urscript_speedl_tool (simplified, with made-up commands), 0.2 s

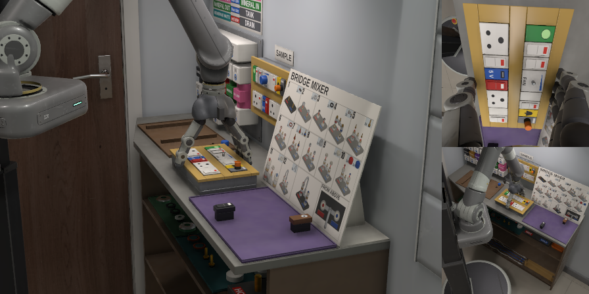R -23 580 1757, -2 100 2, 94 1 33, 152, tips 0 -92 176, 30 88 178, 0 87 178, -30 88 178. Base. Camera 633, 0 30 95, 100 0 0

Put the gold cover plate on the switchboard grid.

speedl(in_tool([-0.001, 0.001, 0.049, 0.00, 0.00, 0.00]), a=5)
rq_move(19)
set_thumb([0.000, 0.000, 0.000])
set_index([0.000, 0.000, 0.000])
set_middle([0.000, 0.000, 0.000])
set_ring([0.000, 0.000, 0.000])
set_base([0.000, 0.000, 0.00])
